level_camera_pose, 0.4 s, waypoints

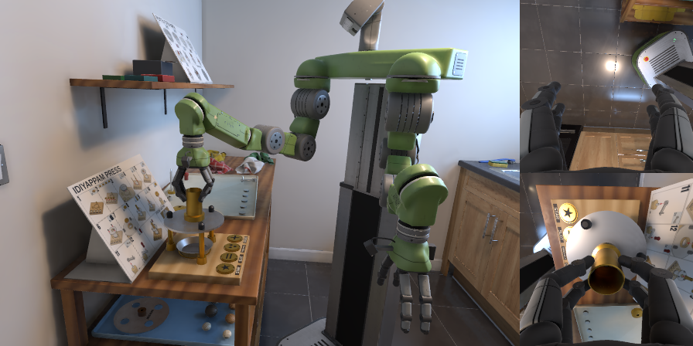R -184 321 903, 0 100 0, -100 0 4, 33, tips 19 -24 146, 18 25 147, -18 25 147, -18 -24 147. L 314 429 585, 0 100 0, 5 0 100, 126, tips 18 74 147, 18 -74 146, -18 -74 147, -18 74 147. Base. Camera 1378, 1 26 97, 100 -4 0
R454580476500600500400500504033t500500500i500500500m500500500r500500500 L579607396500600500505500600126t500500500i500500500m500500500r500500500 B500500500

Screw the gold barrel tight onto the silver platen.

R454580476500600500432500427044t500493500i500507500m500507500r500493500 Li500499500
